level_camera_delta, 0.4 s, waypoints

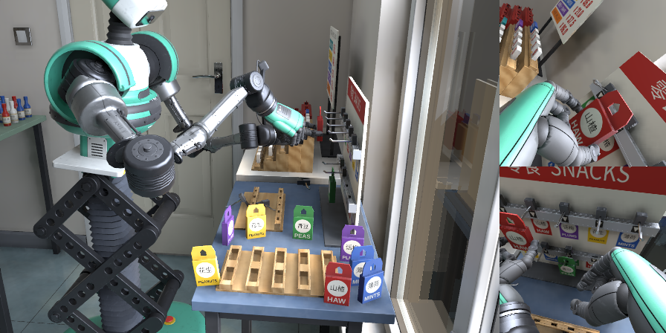R 105 342 1184, 3 83 55, 98 9 -20, 5, tips 15 33 125, 16 61 126, 7 44 74, -10 40 66, -22 39 59. L 203 355 1324, 99 11 -11, -11 0 -99, 30, tips 15 -17 124, 15 -78 125, 7 -45 62, -10 -42 56, -22 -42 51. Base. Camera 583, 0 33 94, 100 0 0

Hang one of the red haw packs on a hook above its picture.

R500500500500500500501t500500500i500501500m500500500r500500500l500500500 L503506500500499502485t501485498i501515498m500500500r500500500l501500501
